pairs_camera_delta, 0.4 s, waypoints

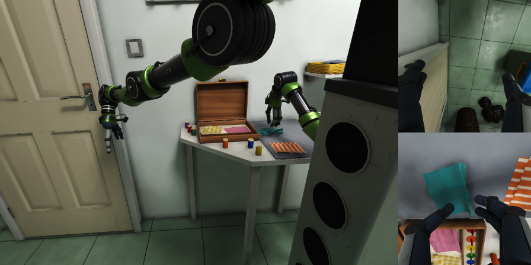R 380 -53 984, 4 92 39, 13 38 -92, 34, tips 0 -27 146, 12 25 146, -12 25 146. L -408 51 906, 4 92 38, 7 38 -92, 126, tips 0 75 145, 12 -74 147, -12 -74 147. Base. Camera 1200, -4 -92 -39

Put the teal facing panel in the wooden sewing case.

R: position x=+6 y=+14 z=+3 rotation rx=+0.0 ry=+0.3 rz=+0.0 grip=-9 thumb thumb_x=+0 thumb_y=+7 thumb_z=-1 index index_x=+0 index_y=-4 index_z=-1 middle middle_x=+0 middle_y=-4 middle_z=-1 | L: position x=+0 y=+0 z=+0 | base forward=+0 left=+0 turn_left=+0.0
